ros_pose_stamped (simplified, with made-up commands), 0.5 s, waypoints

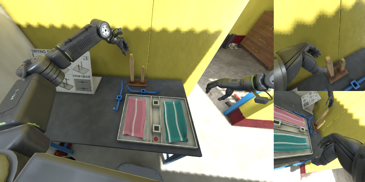R 499 -295 220, 5 8 -100, 56 82 9, 45, tips 12 10 105, 17 68 105, 3 68 105, -11 68 102, -23 70 92. L 703 188 285, 1 -42 -91, -100 -5 1, 45, tips 13 -10 105, 18 -68 105, 3 -68 105, -11 -68 102, -23 -71 91. Base. Camera 130 13 614, 63 12 -77, 19 -98 0
right_pose: {position: {x: 0.4993, y: -0.2948, z: 0.2205}, orientation: {x: 0.296, y: 0.954, z: 0.044, w: 0.011}}
right_gripper: {position: 0.0452}
right_thumb: {thumb_x: 0.0125, thumb_y: 0.0103, thumb_z: 0.1048}
right_index: {index_x: 0.0174, index_y: 0.0681, index_z: 0.1052}
right_middle: {middle_x: 0.0031, middle_y: 0.0679, middle_z: 0.1052}
right_ring: {ring_x: -0.0107, ring_y: 0.0683, ring_z: 0.1023}
right_little: {little_x: -0.0231, little_y: 0.0698, little_z: 0.0920}
left_pose: {position: {x: 0.7028, y: 0.1884, z: 0.2850}, orientation: {x: 0.706, y: -0.674, z: 0.153, w: 0.151}}
left_gripper: {position: 0.0452}
left_thumb: {thumb_x: 0.0125, thumb_y: -0.0102, thumb_z: 0.1046}
left_index: {index_x: 0.0179, index_y: -0.0678, index_z: 0.1050}
left_middle: {middle_x: 0.0033, middle_y: -0.0683, middle_z: 0.1050}
left_ring: {ring_x: -0.0107, ring_y: -0.0681, ring_z: 0.1025}
left_little: {little_x: -0.0233, little_y: -0.0706, little_z: 0.0914}
base: {forward: 0.0000, left: 0.0000, turn_left: 0.000}

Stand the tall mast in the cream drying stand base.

right_pose: {position: {x: 0.4978, y: -0.2962, z: 0.2223}, orientation: {x: 0.302, y: 0.952, z: 0.043, w: 0.012}}
right_thumb: {thumb_x: 0.0126, thumb_y: 0.0106, thumb_z: 0.1045}
right_index: {index_x: 0.0173, index_y: 0.0683, index_z: 0.1051}
right_middle: {middle_x: 0.0031, middle_y: 0.0675, middle_z: 0.1050}
right_ring: {ring_x: -0.0107, ring_y: 0.0679, ring_z: 0.1022}
right_little: {little_x: -0.0231, little_y: 0.0699, little_z: 0.0920}
left_pose: {position: {x: 0.7120, y: 0.1798, z: 0.2632}, orientation: {x: 0.715, y: -0.665, z: 0.158, w: 0.145}}
left_gripper: {position: 0.0448}
left_thumb: {thumb_x: 0.0126, thumb_y: -0.0117, thumb_z: 0.1046}
left_index: {index_x: 0.0179, index_y: -0.0664, index_z: 0.1050}
left_middle: {middle_x: 0.0033, middle_y: -0.0668, middle_z: 0.1050}
left_ring: {ring_x: -0.0107, ring_y: -0.0666, ring_z: 0.1024}
left_little: {little_x: -0.0233, little_y: -0.0686, little_z: 0.0914}
base: {forward: 0.0000, left: 0.0001, turn_left: 0.000}
